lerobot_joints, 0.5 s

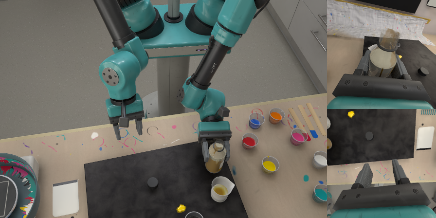R joints -7 32 115 -60 23 -135, 659 -209 199, 38 3 -93, 21 -98 5, 52. L joints -19 58 107 20 -68 154, 727 45 130, 99 -5 -13, -5 -100 -1, 50. Camera 1159 -149 957, -60 5 -80, 9 100 0
{"right_j1.pos": -7.4, "right_j2.pos": 31.9, "right_j3.pos": 115.3, "right_j4.pos": -60.1, "right_j5.pos": 22.7, "right_j6.pos": -134.7, "right_grip.pos": 55, "left_j1.pos": -19.4, "left_j2.pos": 58.1, "left_j3.pos": 107.3, "left_j4.pos": 20.3, "left_j5.pos": -68.4, "left_j6.pos": 154.1, "left_grip.pos": 53}

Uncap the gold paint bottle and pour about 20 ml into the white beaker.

{"right_j1.pos": -7.4, "right_j2.pos": 31.9, "right_j3.pos": 115.3, "right_j4.pos": -60.1, "right_j5.pos": 22.7, "right_j6.pos": -134.7, "right_grip.pos": 55, "left_j1.pos": -18.9, "left_j2.pos": 60.3, "left_j3.pos": 106.9, "left_j4.pos": 19.3, "left_j5.pos": -71.1, "left_j6.pos": 155.7, "left_grip.pos": 81}
